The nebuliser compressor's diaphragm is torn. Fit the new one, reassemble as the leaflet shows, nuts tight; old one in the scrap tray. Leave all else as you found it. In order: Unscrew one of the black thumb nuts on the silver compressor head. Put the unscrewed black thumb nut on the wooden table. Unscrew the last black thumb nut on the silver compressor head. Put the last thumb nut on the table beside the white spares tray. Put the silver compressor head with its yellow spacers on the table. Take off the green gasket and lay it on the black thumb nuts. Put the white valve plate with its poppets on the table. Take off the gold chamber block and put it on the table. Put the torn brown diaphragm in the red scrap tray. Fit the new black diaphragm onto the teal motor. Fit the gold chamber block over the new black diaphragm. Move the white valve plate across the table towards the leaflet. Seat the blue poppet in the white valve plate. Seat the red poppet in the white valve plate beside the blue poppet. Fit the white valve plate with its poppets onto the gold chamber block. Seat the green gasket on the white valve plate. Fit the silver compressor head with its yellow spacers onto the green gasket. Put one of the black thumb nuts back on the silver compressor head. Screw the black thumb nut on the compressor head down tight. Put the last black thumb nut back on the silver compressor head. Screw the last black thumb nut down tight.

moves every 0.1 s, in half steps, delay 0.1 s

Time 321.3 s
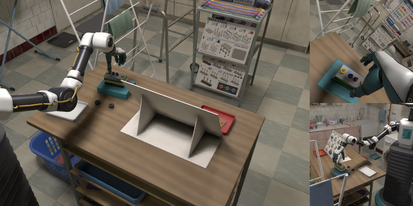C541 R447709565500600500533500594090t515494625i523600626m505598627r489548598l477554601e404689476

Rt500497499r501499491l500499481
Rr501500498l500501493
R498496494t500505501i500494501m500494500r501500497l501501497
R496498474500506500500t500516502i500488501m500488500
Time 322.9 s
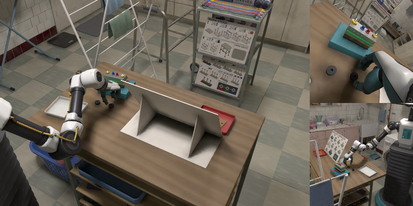C541 R443735530500600500557500582033t515524624i523572625m506571625r490540566l479539559e412709434

Rt499492502i501503501m500505502r500500501l500500501
hold
hold
hold
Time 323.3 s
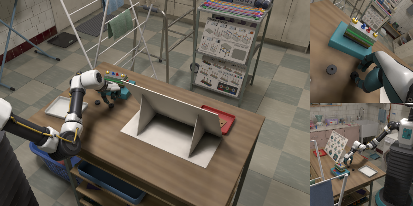C541 R443735530500600500557500582029t515526624i524570625m506570625r490540565l479539559e412709434

R498498500
hold
hold
R498496500
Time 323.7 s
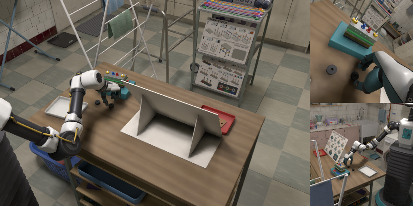C541 R443735530500600500557500582036t514522624i524572625m506572626r490540566l479539559e412709434

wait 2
R498518500
R500536502
R500536500
R500522500
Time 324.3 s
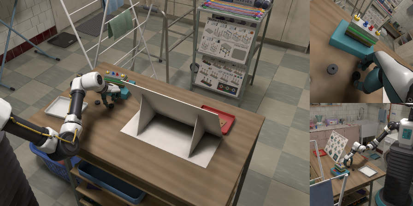C541 R443739531500600500557500582036t514522624i524572625m506572626r490540566l479539559e410711434

hold
hold
R498496498
Rt501506500i500495500m500495500
R498498498
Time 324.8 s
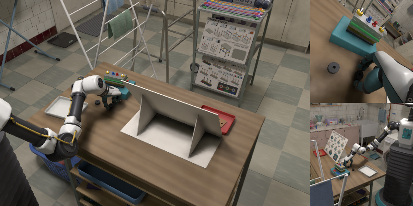C541 R443743531500600500557500582036t514522624i524572625m506572626r490540566l479539559e409712434

Rt500506500i500495500m500494500
Rt500501500i500499500m500499500
Rt500506499i499497500m500497499r500500499l500500499
Rt501512497i499494499m500494498r500500497l500500497
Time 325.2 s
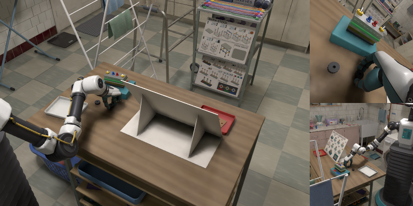C541 R443743531500600500557500582024t515528625i524567625m506567626r490540566l479539559e409712434

Rt501517495i499491498m500491497
Rr500500497l501500497
Rt501515495i499491497m500492497r500500497l501501498
Rl501501498
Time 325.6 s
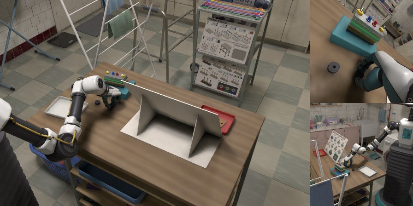C541 R443743531500600500557500582019t515531624i524565625m506565625r490540563l479540556e409712434

Rr500500497l500500498
Rt502515496i499493498l500500498
Rm499492497r500501497l500500498
R498494500
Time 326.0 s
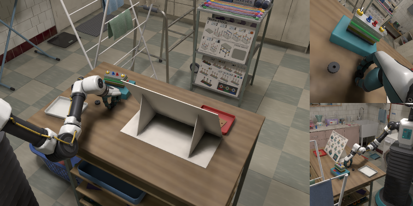C541 R443743531500600500557500582019t515531624i524564625m507565625r491540559l479540554e409712434

R498482500l500501498
R498466502t503515495r499501498
R505440514500502500500
R510422527500506500500
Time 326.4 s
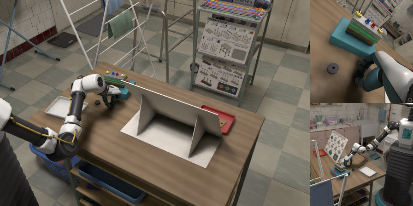C541 R443740531500600500557500582019t515531624i524564625m506565625r490541557l479541551e410711435

R517408541500510500500r500502499
R520406549500512500500
R522406554500514500500
R523414558500516500500
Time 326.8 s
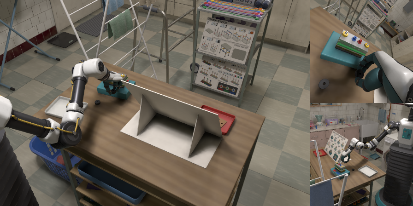C541 R447723538500600500562500579019t516531624i524565625m506565625r490543556l478541551e411706448

R530434570500518498500
R534460580500520498500
R532480576500518498500
R523490558500516498500
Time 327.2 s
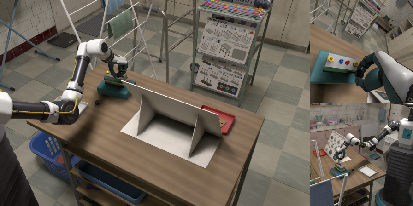C541 R454710553499600500571501570019t516531624i524565625m506565625r490543556l478541551e405695469

R512494531
R503496510
hold
hold
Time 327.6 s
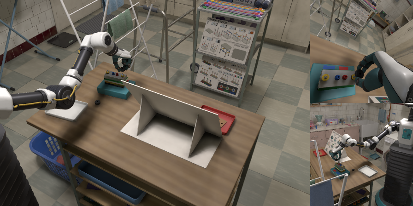C541 R457709561500600499576501565019t516531624i524565625m506565625r490543556l478541551e402688479

Rt501515496i498492498
R496500498
R496504498
R496508498
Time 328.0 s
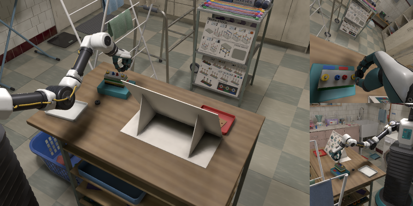C541 R457710561500600499576500565019t516531624i524565625m506565625r490543556l478541551e401688479

R496512496t500514496m500493498
R496512496t500512496i499493498m500494498
R498510496t500511497
R498508498t501510497i499494498m500495498
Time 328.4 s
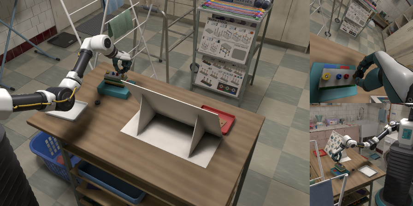C541 R457713561500600499576500565019t515531624i523565625m506565625r490543556l478541551e401690478

R498506498
Rt502511497
Rt502515496i499494499m500494498
Rt502516495i499493498m500493497
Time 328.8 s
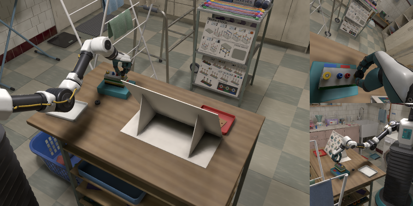C541 R457714561500600500576500565019t514530624i523564625m506565625r490543556l478541551e401690477

Rt502517495
Rm500493498
R498496498500506500500t502515496
R498496500500538500500t502514496m500494498
R498496500500574500500i499494498
R498496500500584498500t502513496
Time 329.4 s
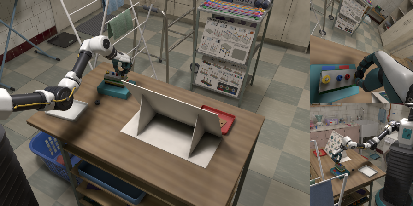C541 R457714561500600500586501552019t514530624i523564625m506564625r490543556l478541551e400689479

R498496500500578498500i499495499
R500494498500564498500t502509498i500497499m500496499
R500494498500536500500t501502500i500499500m500499500
R500494496500510500500t501499500i500502500m500502500
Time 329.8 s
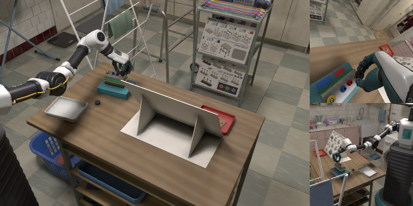C541 R457714561500600500600500504020t513529624i523564625m506565625r490543556l478541551e393679489

R498494496500498500500t501497500i500504500m500504500
R498494496500486498500t501496500i500505500m500505500
R498492498500460498500i500503500m500503500
R498492496500436500500r500499502l500499502
